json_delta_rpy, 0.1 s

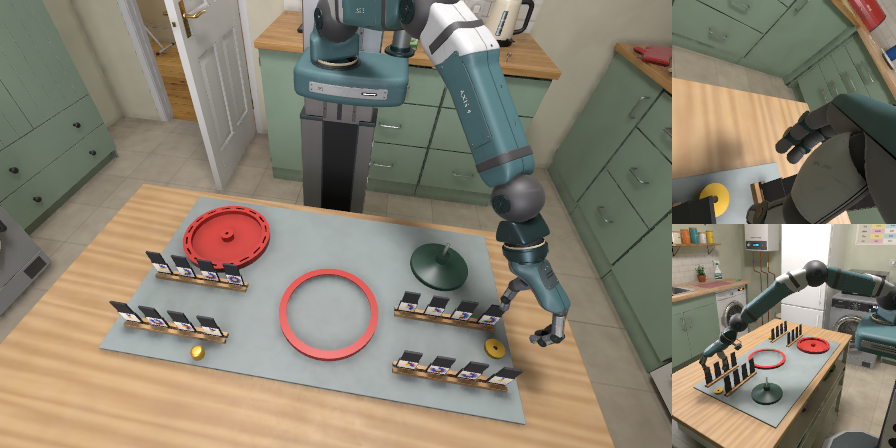R 658 446 941, 8 -5 -100, 74 68 2, 54, tips 15 13 125, 21 81 125, 4 81 125. Base. Camera 1002 129 1479, -69 -7 -72, -15 99 5

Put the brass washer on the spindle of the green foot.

{"arm": {"position": {"x": 0.4, "y": 0.1, "z": -21.6}}}
